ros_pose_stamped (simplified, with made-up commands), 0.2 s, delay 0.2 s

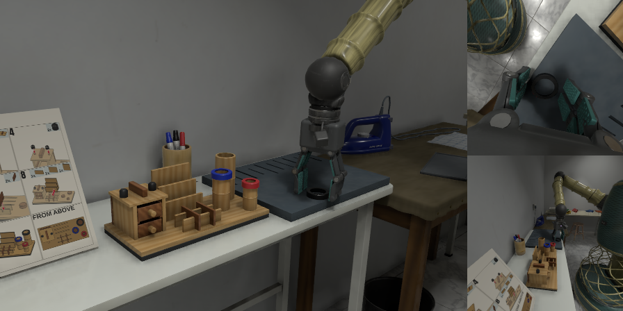R 519 -41 39, 1 0 -100, 97 23 1, 64. Camera 21 766 377, 65 -71 -28, -73 -68 2
pose: {position: {x: 0.5189, y: -0.0407, z: 0.0389}, orientation: {x: 0.620, y: 0.785, z: 0.003, w: 0.004}}
gripper: {position: 0.0643}

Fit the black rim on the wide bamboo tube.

pose: {position: {x: 0.5190, y: -0.0410, z: 0.0386}, orientation: {x: 0.620, y: 0.785, z: 0.003, w: 0.004}}
gripper: {position: 0.0224}
